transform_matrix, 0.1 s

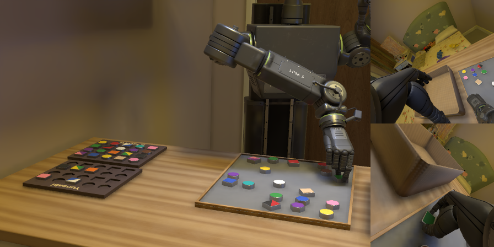R 524 16 25, 0 -1 -100, 100 0 0, 14, tips 13 21 105, 12 57 105, 5 37 55, -8 35 50, -18 34 45. L 510 57 373, 0 0 -100, -100 0 0, 81, tips 13 10 103, 18 -89 104, 3 -90 105, -11 -90 102, -24 -88 86. Base. Camera 1631 -426 415, -97 5 -23, 5 100 1
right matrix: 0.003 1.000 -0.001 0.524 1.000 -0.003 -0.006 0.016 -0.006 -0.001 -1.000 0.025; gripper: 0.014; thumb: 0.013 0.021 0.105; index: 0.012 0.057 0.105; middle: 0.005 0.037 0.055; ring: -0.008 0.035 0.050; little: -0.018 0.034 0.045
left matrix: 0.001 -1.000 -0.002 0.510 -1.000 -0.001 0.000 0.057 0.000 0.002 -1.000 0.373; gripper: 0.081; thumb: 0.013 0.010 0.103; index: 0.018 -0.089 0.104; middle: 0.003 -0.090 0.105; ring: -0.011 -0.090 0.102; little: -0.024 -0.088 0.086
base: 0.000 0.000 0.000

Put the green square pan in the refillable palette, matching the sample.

right matrix: 0.012 1.000 0.006 0.524 1.000 -0.012 -0.006 0.010 -0.006 0.006 -1.000 0.041; gripper: 0.000; thumb: 0.013 0.027 0.103; index: 0.013 0.050 0.104; middle: 0.005 0.037 0.056; ring: -0.009 0.035 0.049
left matrix: 0.001 -1.000 -0.002 0.510 -1.000 -0.001 0.001 0.057 -0.001 0.002 -1.000 0.373
